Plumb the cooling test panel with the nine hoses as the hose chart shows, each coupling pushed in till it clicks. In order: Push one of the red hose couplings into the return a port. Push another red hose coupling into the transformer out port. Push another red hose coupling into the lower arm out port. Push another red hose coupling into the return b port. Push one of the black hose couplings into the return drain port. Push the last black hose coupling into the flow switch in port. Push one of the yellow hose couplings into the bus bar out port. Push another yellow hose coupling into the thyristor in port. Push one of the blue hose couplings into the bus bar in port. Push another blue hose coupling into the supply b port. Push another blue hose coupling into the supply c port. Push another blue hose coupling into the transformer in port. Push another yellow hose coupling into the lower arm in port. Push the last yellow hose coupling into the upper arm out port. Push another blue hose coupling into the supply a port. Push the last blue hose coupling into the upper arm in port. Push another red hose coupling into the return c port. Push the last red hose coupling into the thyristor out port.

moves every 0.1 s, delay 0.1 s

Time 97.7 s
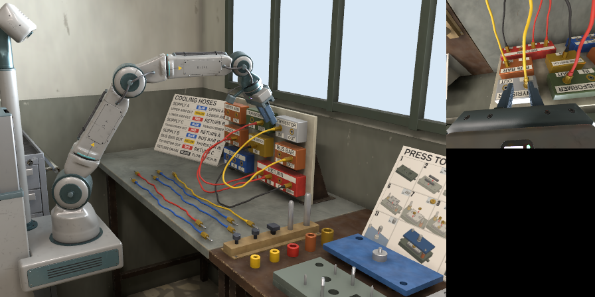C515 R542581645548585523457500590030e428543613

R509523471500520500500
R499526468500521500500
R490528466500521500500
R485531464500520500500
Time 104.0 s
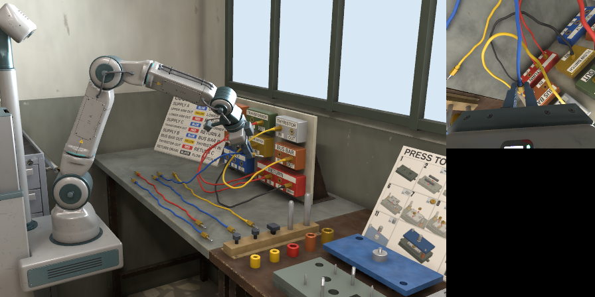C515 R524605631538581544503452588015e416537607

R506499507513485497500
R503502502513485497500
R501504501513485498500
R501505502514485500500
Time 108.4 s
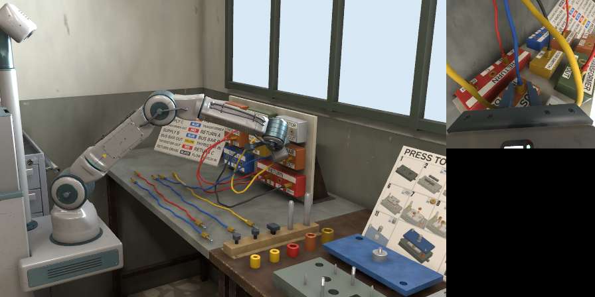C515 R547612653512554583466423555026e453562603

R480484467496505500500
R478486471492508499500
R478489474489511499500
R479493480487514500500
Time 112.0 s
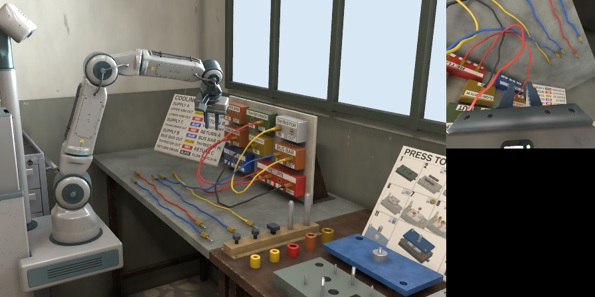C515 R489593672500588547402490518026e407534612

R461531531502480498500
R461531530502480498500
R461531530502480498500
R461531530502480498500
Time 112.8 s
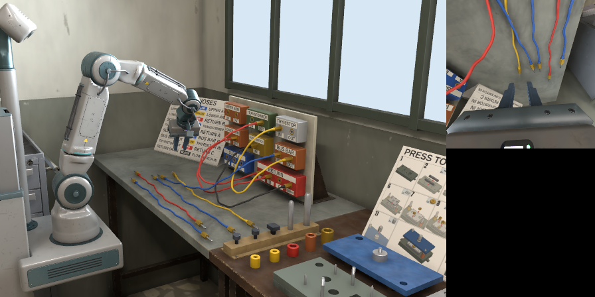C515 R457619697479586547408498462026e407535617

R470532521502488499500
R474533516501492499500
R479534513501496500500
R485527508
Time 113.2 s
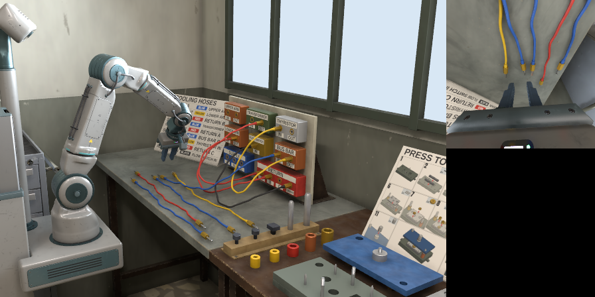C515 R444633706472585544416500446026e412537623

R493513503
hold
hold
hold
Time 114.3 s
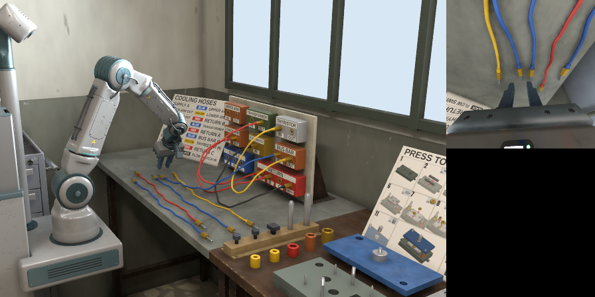C515 R440640708471585545417500445026e415539625

R501520501499494500500
R502523501499494500500
R501518501500496500500e511507510
R500515500
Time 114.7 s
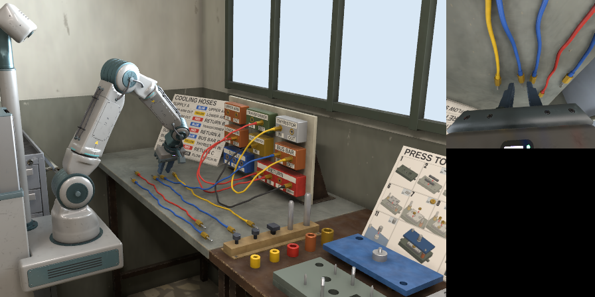C515 R441647708468585542420500440026e420541628

R500513500
R500508499
hold
hold
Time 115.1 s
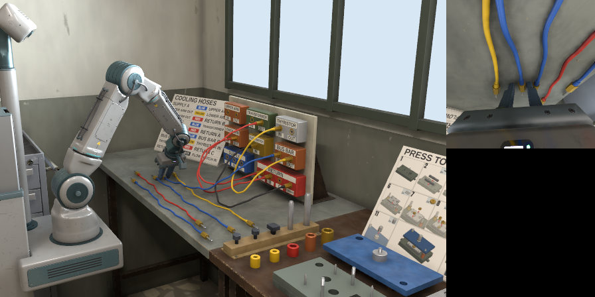C515 R441651708467585542421500439026e422543630

R500501500500500500474
hold
hold
hold
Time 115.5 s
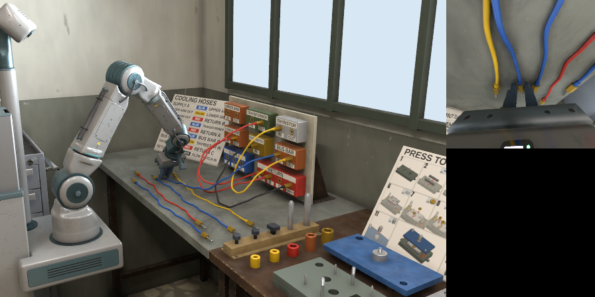C515 R441651708468585542421500439015e422543630

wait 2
R501484500499501500500
R503468500499503499500
R508462502499508495500
R513469504499514492500
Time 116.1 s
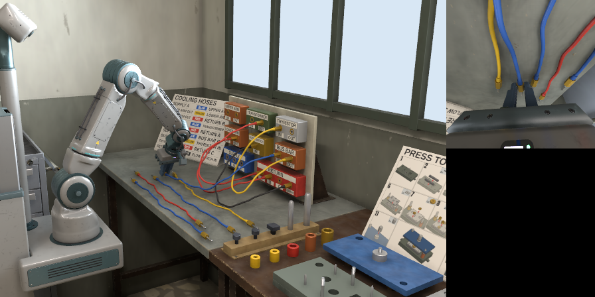C515 R441645708469585542420500440015e419541628

R516478505499517491500
R516483504498517491500
R517486503497517491500
R516488503497517492500
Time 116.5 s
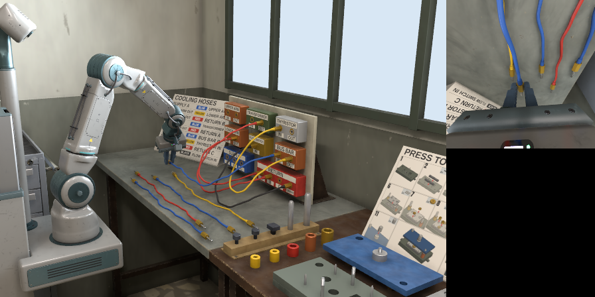C515 R447635710489589545409509459015e408536625

R510492502498511494500
hold
R501500500
hold
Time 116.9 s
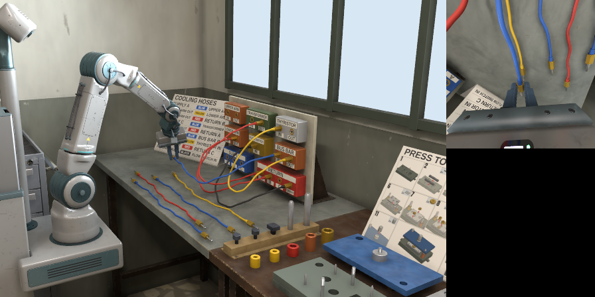C515 R451632711503590543405516473015e404535624

hold
hold
hold
R500501499
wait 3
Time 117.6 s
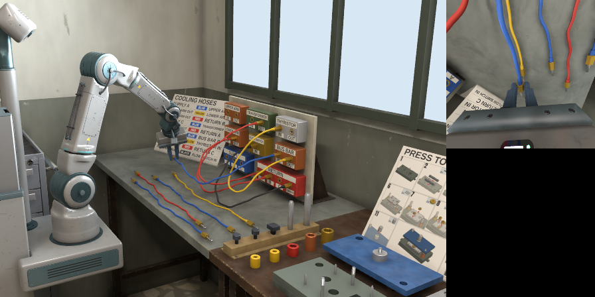C515 R452632711503590543405516473015e404535624

R506495501499508497500
R513491502498515494500
R515488503497518492500
R517489503496518492500
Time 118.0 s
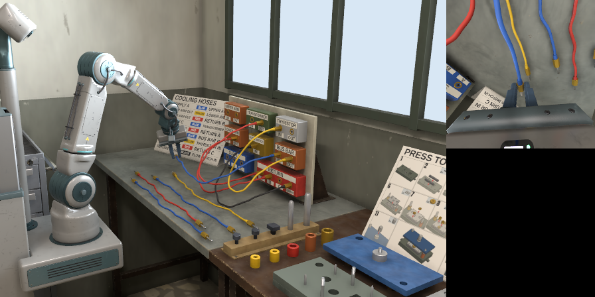C515 R455630711513591540403520485015e402535625

R517491503497518492500
R517493502497519493500
R516493502498519492500
R516493502498519492500
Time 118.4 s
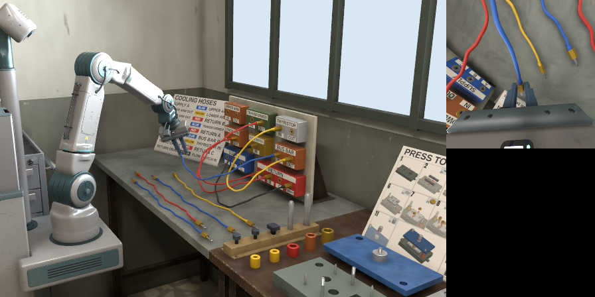C515 R462626712532590530405530510015e399535628

R517495502499519492500
R517497501499519492500
R517498502500518491500
R517498502500518491500
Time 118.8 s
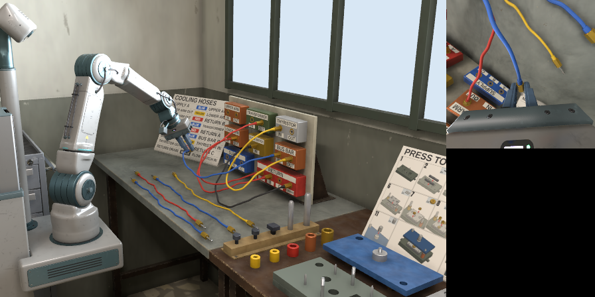C515 R468624713548586518415541533015e397537635

R518500502500518490500
R518502502500518490500
R518503501500517489500
R520504500499517489500
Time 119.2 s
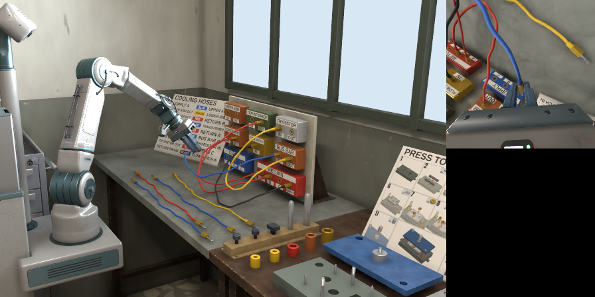C515 R476625714562578504432551553015e395540644

R522507499498517489500
R525511499497516490500
R528516497497513492500
R530519494498509494500
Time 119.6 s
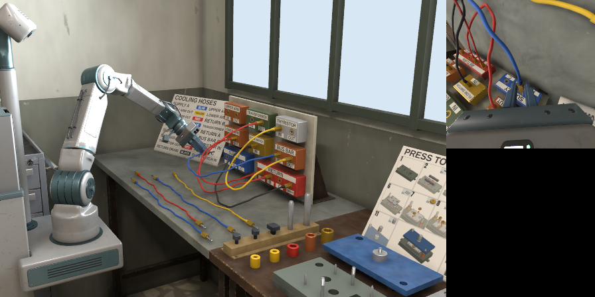C515 R485628714572568486454562564015e394548658

R529522493
R525521493
R516514495
hold
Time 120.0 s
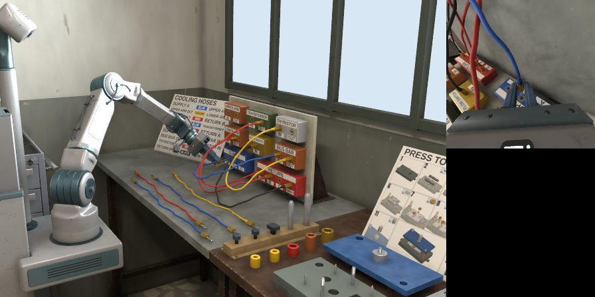C515 R497637711574565481461564566015e399556666

hold
hold
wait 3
R500499501
hold
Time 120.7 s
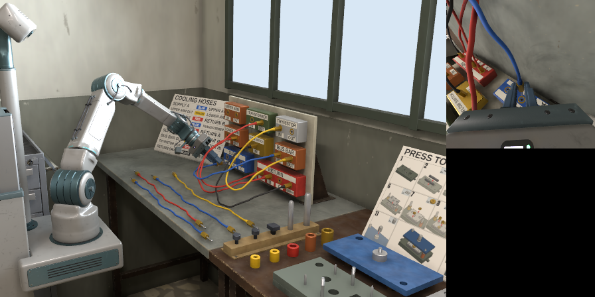C515 R497637711574565481460564566015e400557667

hold
hold
R507499503
R514499506
R516499507
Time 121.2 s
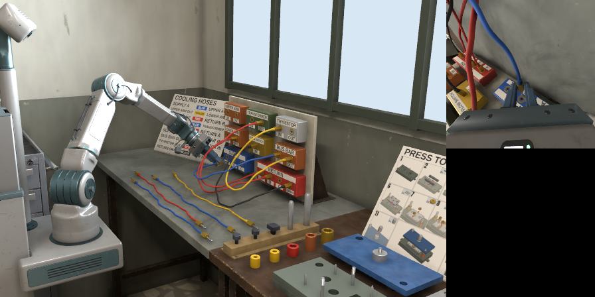C515 R498637712574565481460564566015e401557667

R514499507
R513499507
R514500508
R515500509
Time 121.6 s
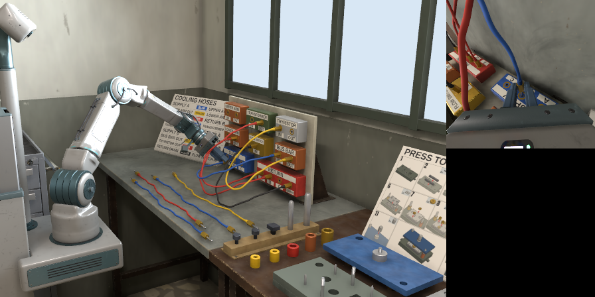C515 R504636715574565481460564566015e405561669

R516500510
R517500510
R517500510
R513501507
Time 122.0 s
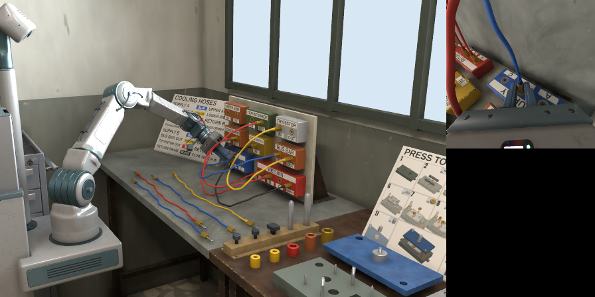C515 R509636718573565480461564566015e410565671

R509501505
R504501502
R500501500
R499501499
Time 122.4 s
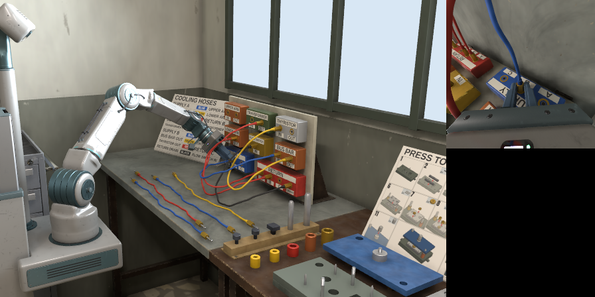C515 R510636718573566480461564566015e410566672

hold
hold
R500500499500500500515
R500500499500500500511
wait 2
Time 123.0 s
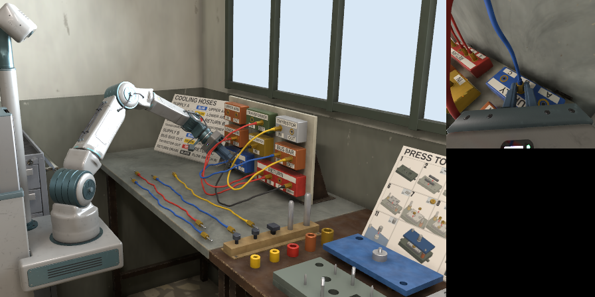C515 R510636718574565481461564566015e410565671

hold
hold
R498499500
R488493499
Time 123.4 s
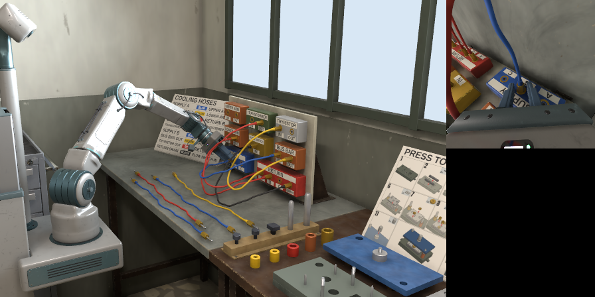C515 R510636718574565481461564566026e409565671

R475486499
R467481499500499500500
R464481498500497502500
R461482496501494504500
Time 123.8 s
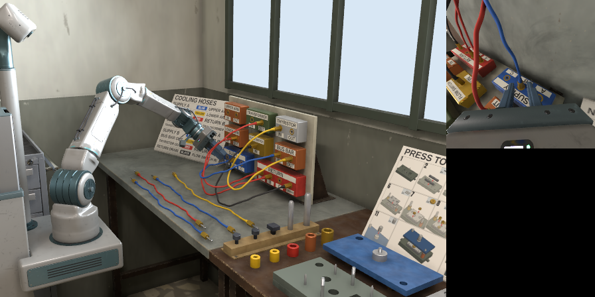C515 R499631718574565482460564565026e404559668

R457483495502491506500
R460487496502488507500
R466492497503485508500
R472496497503484509500
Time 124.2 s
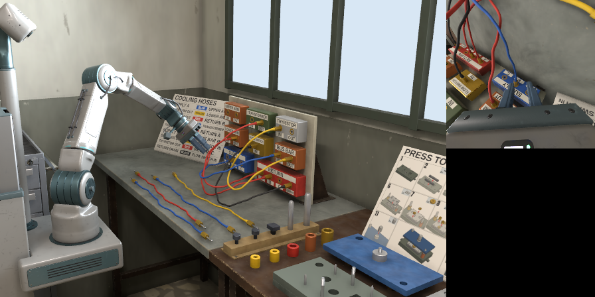C515 R483625716570571494445558560026e395548656

R476498497503483509500
R480500499502483509500
R481501499502483508500
R482501498501483508500
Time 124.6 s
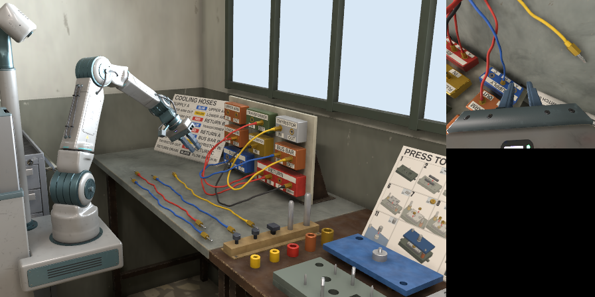C515 R473624715560579513426548546026e395540643

R482501498501483508500
R483502499501482509500
R484504499500482509500
R485505498499483509500
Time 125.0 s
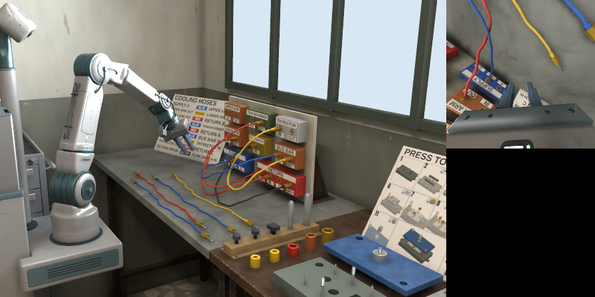C515 R466625715545585527411538526026e396536633

R485507498499483508500
R485512499500482508500
R487517499500482508500
R490527501501483509500
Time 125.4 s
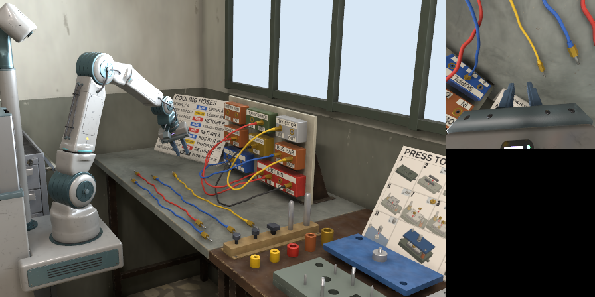C515 R460629714527589536404528503026e400535628

R490534502503484509500
R485525498505485510500
R477507493505485510500
R469488489505484510500
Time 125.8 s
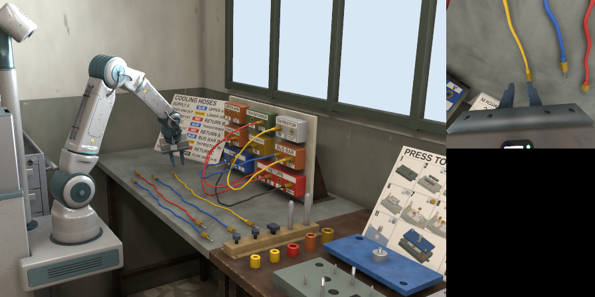C515 R454639714507590543403516482026e409538628

R464480488505484511500
R461483486504485511500
R461493486503487510500
R470512489502492507500
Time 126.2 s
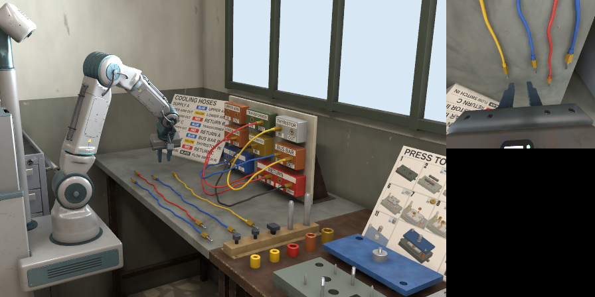C515 R439633709484586548407504463026e408535620

R481524494
R491521497
hold
hold
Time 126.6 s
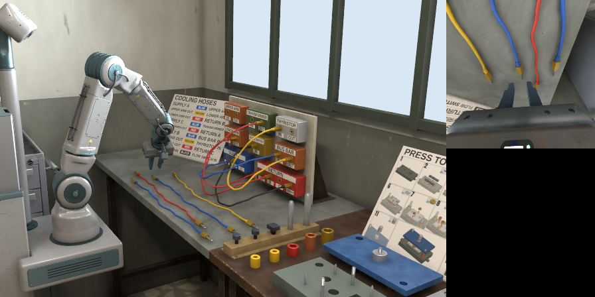C515 R432640706478585548409500458026e409535619

hold
hold
hold
R502510498500495500500e508504506
R503520497500490500500
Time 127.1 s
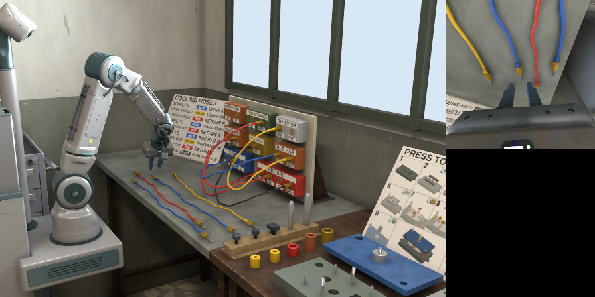C515 R432640706478585548409500458026e409535619

R503523497499491501500
R502519497500495500500
R500515498500498500500
R499513499
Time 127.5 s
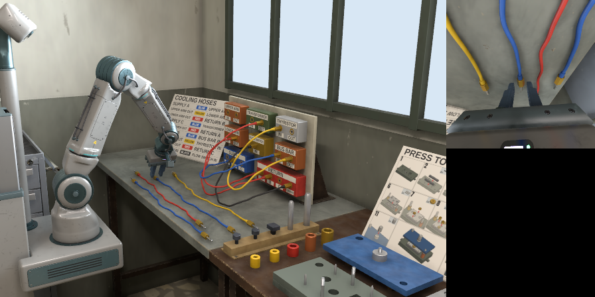C515 R433649705473585545414500448026e416539623

R500508500
R500503500
hold
R500501500500500500474
